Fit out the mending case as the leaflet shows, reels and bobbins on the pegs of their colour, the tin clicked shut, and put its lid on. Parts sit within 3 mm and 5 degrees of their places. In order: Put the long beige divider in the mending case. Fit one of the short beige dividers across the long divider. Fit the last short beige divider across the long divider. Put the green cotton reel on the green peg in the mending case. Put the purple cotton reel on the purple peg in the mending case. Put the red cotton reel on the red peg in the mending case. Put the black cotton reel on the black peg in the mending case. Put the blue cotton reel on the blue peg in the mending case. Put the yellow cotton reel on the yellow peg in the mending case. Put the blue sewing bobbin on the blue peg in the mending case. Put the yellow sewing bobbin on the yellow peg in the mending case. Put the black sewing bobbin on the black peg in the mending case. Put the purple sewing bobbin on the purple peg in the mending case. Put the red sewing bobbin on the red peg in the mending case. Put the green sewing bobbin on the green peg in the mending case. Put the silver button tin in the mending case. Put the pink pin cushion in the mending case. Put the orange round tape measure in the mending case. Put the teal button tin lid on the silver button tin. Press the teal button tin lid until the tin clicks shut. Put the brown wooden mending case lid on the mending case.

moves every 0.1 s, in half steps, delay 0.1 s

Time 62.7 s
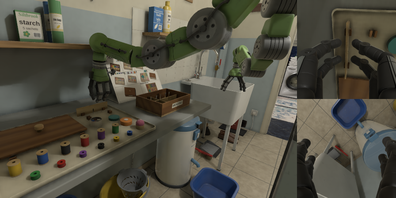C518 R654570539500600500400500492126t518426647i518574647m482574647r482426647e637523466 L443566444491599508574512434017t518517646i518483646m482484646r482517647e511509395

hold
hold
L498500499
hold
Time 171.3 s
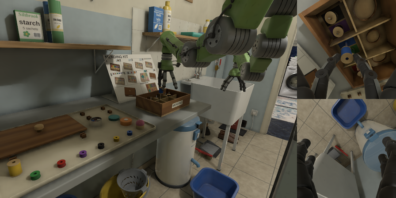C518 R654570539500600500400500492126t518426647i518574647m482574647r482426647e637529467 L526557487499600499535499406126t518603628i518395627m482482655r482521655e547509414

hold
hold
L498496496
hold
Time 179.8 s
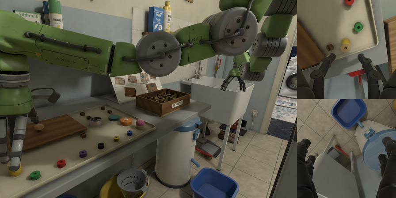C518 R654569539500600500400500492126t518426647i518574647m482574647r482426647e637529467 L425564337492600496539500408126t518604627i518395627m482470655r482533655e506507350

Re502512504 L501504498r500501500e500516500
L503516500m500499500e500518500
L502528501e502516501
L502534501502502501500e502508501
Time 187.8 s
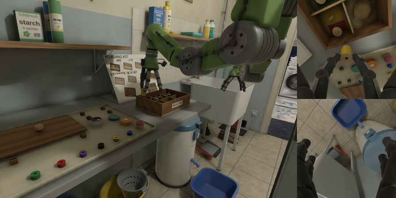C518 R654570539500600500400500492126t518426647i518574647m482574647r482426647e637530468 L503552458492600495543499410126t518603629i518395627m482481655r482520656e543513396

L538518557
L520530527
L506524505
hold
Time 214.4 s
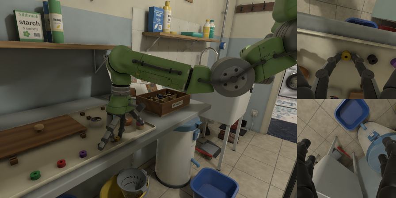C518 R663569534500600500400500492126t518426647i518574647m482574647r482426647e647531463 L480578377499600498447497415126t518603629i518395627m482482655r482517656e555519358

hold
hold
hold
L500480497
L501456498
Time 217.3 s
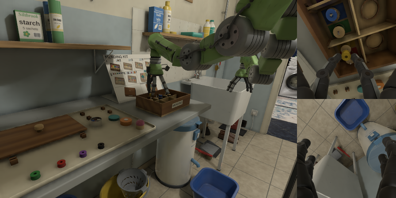C518 R663570534500600500400500492126t518426647i518574647m482574647r482426647e647531463 L511562471501600497547497412126t518603628i518395627m482483655r482517656e545510405

hold
hold
L498502496
L498506496
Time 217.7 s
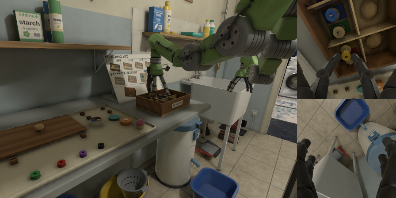C518 R663570534500600500400500492126t518426647i518574647m482574647r482426647e647531463 L511562471501600497547497412126t518603628i518395627m482483655r482517656e546511405

L498510496
L500510497
L500512497
L500512497
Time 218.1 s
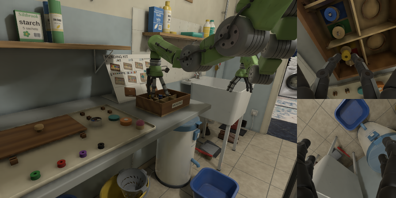C518 R663570534500600500400500492126t518426647i518574647m482574647r482426647e647531463 L511564471501600497547497412126t518603628i518395627m482483655r482517656e546512404

L500514497
L501514496
L501510496
hold
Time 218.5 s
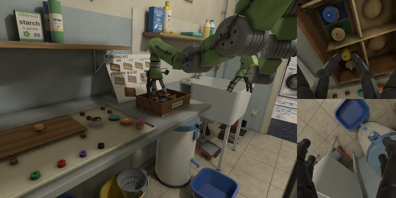C518 R663570534500600500400500492126t518426647i518574647m482574647r482426647e647531463 L511568471501600497547497412126t518603628i518395627m482483655r482517656e546513404

hold
hold
hold
Lm500499500r500502500
Lm500498500
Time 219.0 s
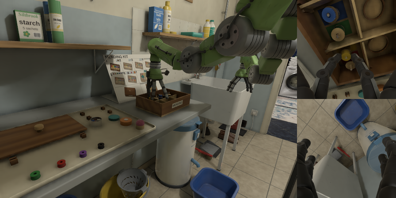C518 R663570534500600500400500492126t518426647i518574647m482574647r482426647e647531463 L511568471501600497547497412126t518603628i518395627m482483655r482517656e546513404

Lm500499500r500501500
L500498497m500499500r500501500
Lm500499500
hold
Lr500501500
Lm500499500
hold
Lr500501500
Lm500499500
hold
Lr500501500
Lm500499500
hold
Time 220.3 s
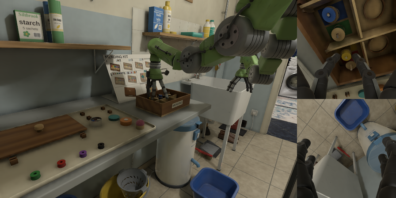C518 R663570534500600500400500492126t518426647i518574647m482574647r482426647e647531463 L511568471501600497547497412126t518603628i518395627m482479655r482521656e546513404

L501498496r500501500
Lm500499500
hold
Lr500501500
Lm500499500
L500492497
L500482497r500501500
L500474497m500499500
L500470497
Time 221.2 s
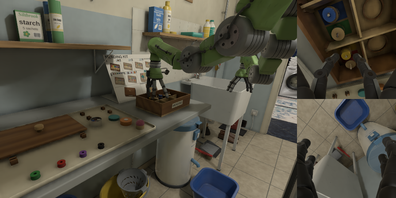C518 R663570534500600500400500492126t518426647i518574647m482574647r482426647e647531463 L511566471501600497547497412126t518603628i518395627m482478655r482522656e546512404

L500476497r500501500
Lm500499500
hold
Lr500501500
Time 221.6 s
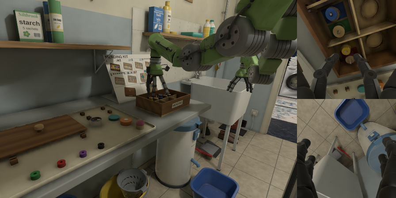C518 R663570534500600500400500492126t518426647i518574647m482574647r482426647e647531463 L511562471501600497547497412126t518603628i518395627m482477655r482523656e545511404

Lm500499500
L501492496t500498501i500501501m500492499r500508499
L501482496
L503474497t500498501m500492498r500508499
L500472497t500498501m500492498r500508498
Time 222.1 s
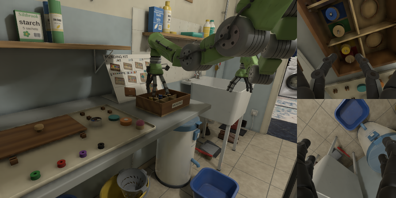C518 R663570534500600500400500492126t518426647i518574647m482574647r482426647e647531463 L511561471501600497547497412126t518602629i518395627m482471654r482528655e545511404

L500478497m500492498r500508498
Lm500492497r500508498
Lm500493497r500508498
Lm500493497r500507497
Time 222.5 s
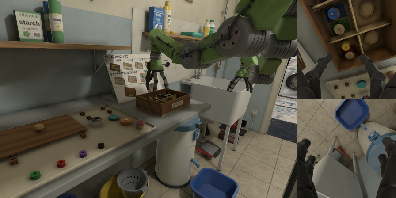C518 R663570534500600500400500492126t518426647i518574647m482574647r482426647e647531463 L511557471501600497547497412126t518600630i518396628m482463652r482537653e545509405

Lm500493497r500507497
Lt500493505i500509508m500508497r500492498
Lt500471516i500572525m500554480r500443479
Lt500433520i500625498m500579442r500418438
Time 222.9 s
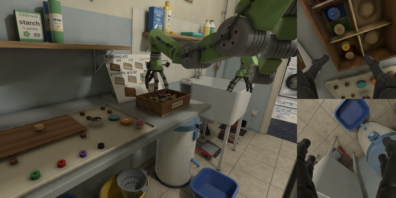C518 R663570534500600500400500492126t518426647i518574647m482574647r482426647e647531463 L511557471501600497547497412126t518598632i518397629m482458648r482542650e545509405

Lt500412504i500630437m500562404r500438397
Lt500430493i500569383m500518386r500486381
Lt500460486i500494388m500512385r500493382
Lt500467486i500479408m500510390r500494388
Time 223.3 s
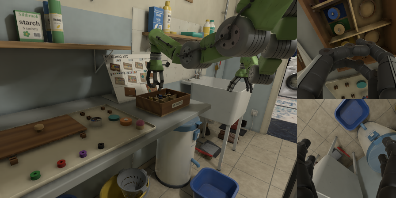C518 R663570534500600500400500492126t518426647i518574647m482574647r482426647e647531463 L511557471501600497547497412000t518525649i518528614m482494631r482503631e545509405

Lt500476490i500479428m500512397r500490395
Li500480430r500486403
Lt500485497i500493434m500512435r500481415
Lt500476497i500506452m500517477r500474433
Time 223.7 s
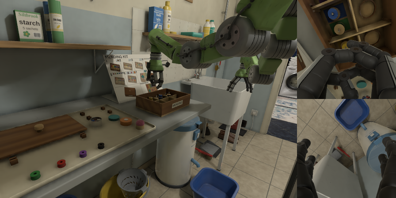C518 R663570534500600500400500492126t518426647i518574647m482574647r482426647e647531463 L511557471501600497547497412000t518507641i518526592m482510564r482498606e545509405

Lt500462493i500517496m500532526r500474471
Lt500454486i500506538m500518577r500495524
Lt500456483i500470560m500481602r500528549
Li500471554m500479600r500540545
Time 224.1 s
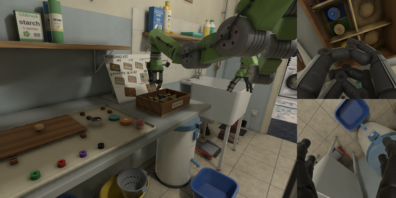C518 R663570534500600500400500492126t518426647i518574647m482574647r482426647e647531463 L511557471501600497547497412000t518510651i518520602m482515553r482480611e545509405

Lt500445476i500470550m500479583r500526521
Li500470547m500471562
Lt500445475i500467546r500492499
Lt500475493i500490530m500493504r500496500
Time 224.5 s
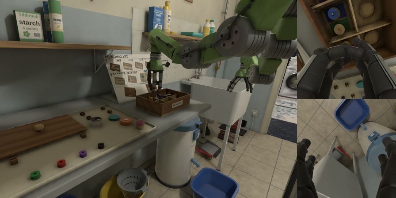C518 R663570534500600500400500492126t518426647i518574647m482574647r482426647e647531463 L511557471501600497547497412000t518518656i518516611m482498651r482518655e545509405

Lt500511500i500493512m500499501r500497500
Lt500532499i500493512m500501500
Lt500532498i500488511m500502500r500498500
Lt500532496i500487510r500498500
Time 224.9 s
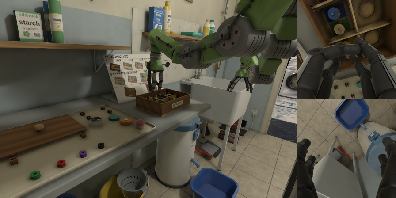C518 R663570534500600500400500492126t518426647i518574647m482574647r482426647e647531463 L511557471501600497547497412002t518529656i518511623m482491654r482513655e545509405

Lt500531492i500486510m500502500
Lt500530489i500486509
Lt500529487i500485508r500499500
Lt500527484i500484507r500499500
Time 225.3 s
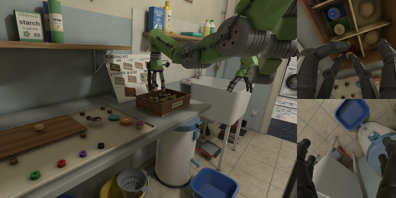C518 R663570534500600500400500492126t518426647i518574647m482574647r482426647e647531463 L511557471501600497547497412061t518572648i518495634m482493654r482512655e545509405

Lt500523483i500484506m500501500r500498500
Li500483505r500499500
Li500483504
Li500483503
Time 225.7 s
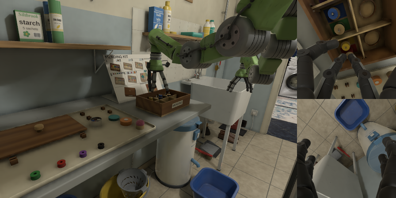C518 R663570534500600500400500492126t518426647i518574647m482574647r482426647e647531463 L511557471501600497547497412110t518602629i518476643m482494654r482510655e545509405

L497498487500502500500t500500501i500490501
L490498468501504498500i500490501
L477498443503510497500t500501499i500492501
L468500416501514496500e495512447
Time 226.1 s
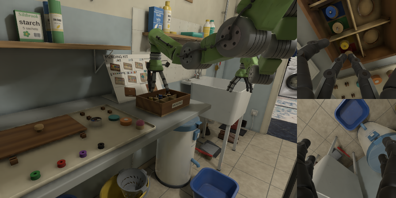C518 R663570534500600500400500492126t518426647i518574647m482574647r482426647e647531463 L510557469501600498545497411126t518604628i518460645m482494654r482510655e545510403

Re500496500 L459500399501516496500i500495501e495508437
L457500392499518494500t500501499i500495501
L457502389499520494500t500501499
L455502391499520494500i500496501
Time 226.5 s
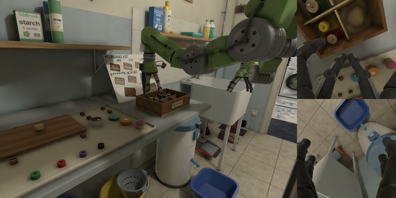C518 R663570534500600500400500492126t518426647i518574647m482574647r482426647e647531463 L503557450504600499535498406126t518605627i518453647m482494654r482510655e545512390

L454502389501520493500i500496500
L455500391501518493500i500496500
L457500389499518494500i500496500
L455502388499520494500
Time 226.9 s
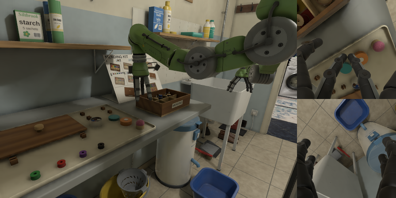C518 R663570534500600500400500492126t518426647i518574647m482574647r482426647e647531463 L494557428508600500522498402126t518606626i518448647m482494654r482510655e545513378

L455502388499520494500i500497501
L455502388499518494500i500497501
L457502389499518494500i500497500
Re500502500 L455502391501520496500i500496500e484476469
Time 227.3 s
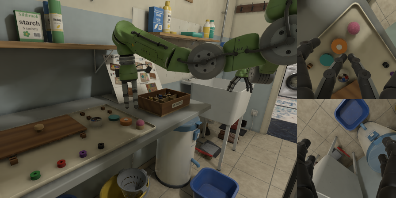C518 R663570534500600500400500492126t518426647i518574647m482574647r482426647e647531463 L485557405512599500508499400126t518606626i518444648m482494654r482510655e544511369

L455502391501520496500i500496500
L455504388501518496500
L457516395500516497500i500497500
L462538404500514497500i500497500
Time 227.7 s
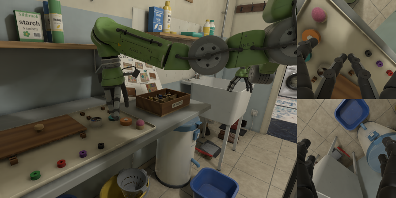C518 R663569534500600500400500492126t518426647i518574647m482574647r482426647e647531463 L476558383515599500495500400126t518606626i518439648m482494654r482510655e540506362

L470550423498510499500i500497500
L479548449i500497500
L490534474i500497500
L498516490i500496500
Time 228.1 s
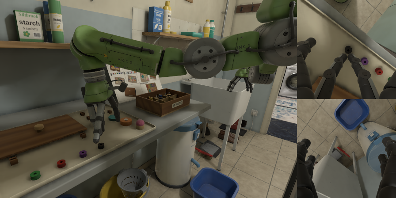C518 R663569534500600500400500492126t518426647i518574647m482574647r482426647e647531463 L470566367517598499487501401126t518606626i518435648m482494654r482510655e535509358

Li500496499
L501498498i500496499
Li500496499
hold
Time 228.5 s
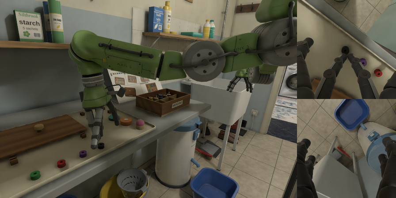C518 R663569534500600500400500492126t518426647i518574647m482574647r482426647e647531463 L469569366517599498487500401126t518606626i518431648m482494654r482510655e535510358

Li500497499
L500500500
hold
Li500499500
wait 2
Li500489495
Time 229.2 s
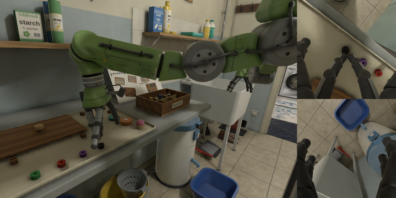C518 R663569534500600500400500492126t518426647i518574647m482574647r482426647e647531463 L469569366516599498488500401126t518606626i518426646m482494654r482510655e535510358

hold
Li500489495
Li500490494
Li500490494
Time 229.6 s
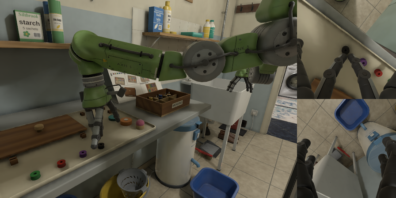C518 R663569534500600500400500492126t518426647i518574647m482574647r482426647e647531463 L469569366516599498488500401126t518606626i518414641m482494654r482510655e535510358

Li500490493
Lt500500501i500490493
Li500491493
Li500493494
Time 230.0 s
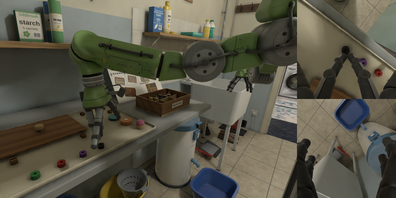C518 R663569534500600500400500492126t518426647i518574647m482574647r482426647e647531463 L469569366516599498488500401126t518606626i518402633m482494654r482510655e535510358

hold
hold
Lt500500501m500495500r500505500
hold
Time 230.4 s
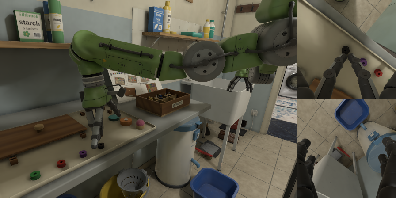C518 R663569534500600500400500492126t518426647i518574647m482574647r482426647e647531463 L469569366516599498488500401126t518605626i518397629m482494654r482510655e535510358

hold
Lm500495500r500505500
Lm500495500r500505500
Lm500495500r500505500
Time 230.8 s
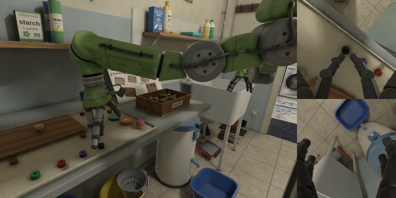C518 R663569534500600500400500492126t518426647i518574647m482574647r482426647e647531463 L469569366516599498488500401126t518605627i518397628m482489654r482516655e535510358

Lt500499501m500495500r500505500
Lm500495500r500505500
Lm500495500r500505500
Lm500495500r500505499
